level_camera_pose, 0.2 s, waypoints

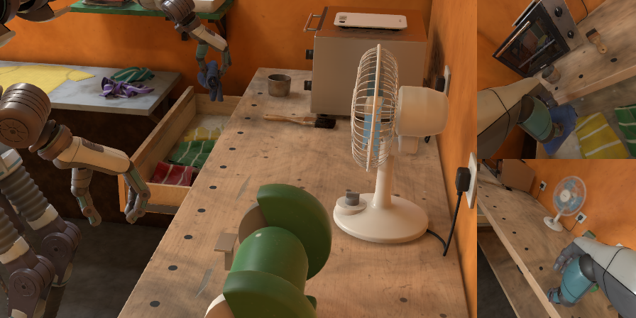R -226 611 1092, 8 100 2, 96 -9 25, 43, tips 21 26 153, 30 90 155, 6 90 155. L -83 691 2193, -5 99 12, -99 -4 -10, 18, tips 22 -40 152, 30 -78 154, 6 -78 154. Base. Camera 1614, 0 42 91, 100 -1 0
R443653523508600502596491525043t500500500i500500500m500500500 L479673798495599512401496490018t500500500i500500500m500500500 B500500500

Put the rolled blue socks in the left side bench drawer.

R443653523508600502596491525044m500499500 L476675807495599512401496490014t500498499i500502500m500501500
